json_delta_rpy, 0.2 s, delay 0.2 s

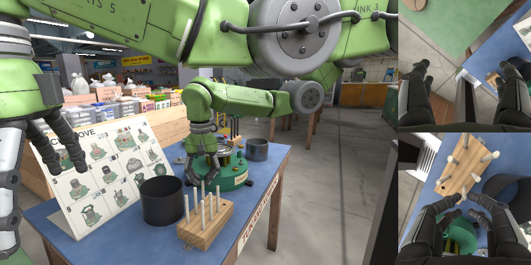R 389 89 885, 0 0 -100, 84 54 0, 11, tips 18 -13 147, 18 14 146, -18 14 147, -18 -14 147. L 383 472 1059, 0 0 -100, 64 -77 0, 126, tips 18 74 147, 18 -74 147, -18 -74 147, -18 74 147. Base. Camera 111 544 1186, 51 -82 -28, -85 -52 -4

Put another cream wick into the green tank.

{"right": {"grip": 0.04, "thumb": {"thumb_x": 0.0, "thumb_y": -1.6, "thumb_z": 0.1}, "index": {"index_x": 0.0, "index_y": 3.6, "index_z": 0.1}, "middle": {"middle_x": 0.0, "middle_y": -2.5, "middle_z": 0.0}, "ring": {"ring_x": 0.0, "ring_y": 3.5, "ring_z": 0.0}}}
